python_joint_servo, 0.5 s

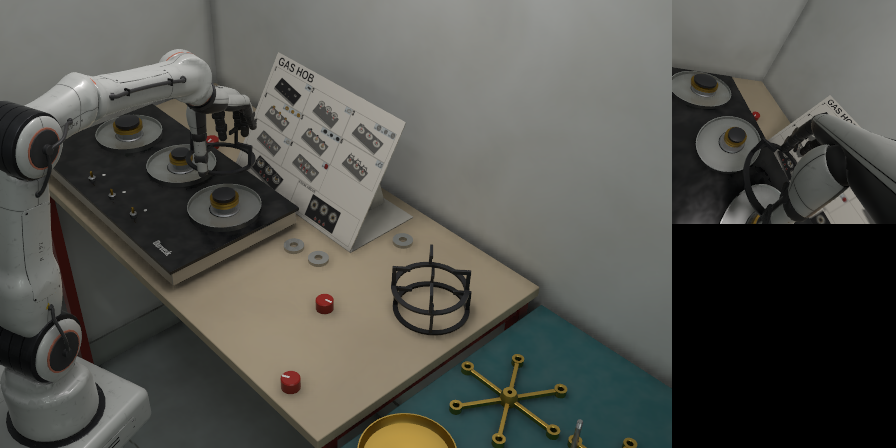R joints -2 5 103 2 40 -29, 668 74 167, 5 1 -100, 97 23 5, 130, tips 20 -5 178, 29 128 181, 6 165 171, -17 144 172, -40 141 149. Torso joints 367. Base. Camera -591 -940 1187, 69 39 -61, 49 -87 0
arm.servo_j([-0.043, 0.079, 1.792, 0.032, 0.694, -0.506])
arm.gripper.move(0.130)
arm.move_thumb(0.020, -0.005, 0.178)
arm.move_index(0.029, 0.128, 0.181)
arm.move_middle(0.006, 0.165, 0.171)
arm.move_ring(-0.017, 0.144, 0.172)
arm.move_little(-0.040, 0.141, 0.149)
torso.move(0.367)
base.move(0.000, 0.000, 0.000)

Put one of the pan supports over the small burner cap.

arm.servo_j([-0.181, 0.204, 1.673, 0.152, 0.741, -0.710])
arm.gripper.move(0.115)
arm.move_thumb(0.019, 0.009, 0.180)
arm.move_middle(0.006, 0.147, 0.175)
arm.move_ring(-0.017, 0.144, 0.173)
arm.move_little(-0.040, 0.144, 0.148)
